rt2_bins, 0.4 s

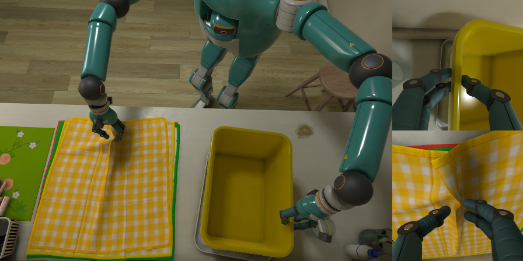R 710 -69 71, 20 19 -96, -57 82 4, 20, tips 0 -20 145, 12 16 146, -12 18 146. L 612 573 203, 36 -7 -93, 47 -85 25, 5, tips 0 11 145, 12 -15 146, -12 -7 146. Camera 814 356 960, -33 -20 -92, -60 80 4

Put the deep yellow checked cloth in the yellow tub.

0 143 135 116 137 107 126 182 128 129 129 128 127 129 128 127 129 128 128 128 128 128 128 255 128 128 128 128 128 128 128 128 128
